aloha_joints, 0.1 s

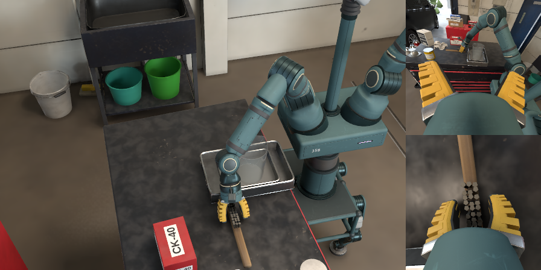R joints 2 30 -55 98 57 39 91, 507 -548 29, 49 0 -87, 0 -100 0, 51. L joints 2 -4 -2 114 61 85 68, 395 109 357, -2 -99 -16, -100 3 -5, 87. Torso joints 151. Camera 1424 -792 1359, -70 12 -71, 20 98 -3
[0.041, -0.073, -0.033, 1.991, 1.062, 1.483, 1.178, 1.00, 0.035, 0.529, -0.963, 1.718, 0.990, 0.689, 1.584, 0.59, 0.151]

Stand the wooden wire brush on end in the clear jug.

[0.041, -0.073, -0.033, 1.991, 1.062, 1.483, 1.178, 1.00, 0.059, 0.551, -0.936, 1.721, 1.023, 0.668, 1.564, 0.57, 0.151]
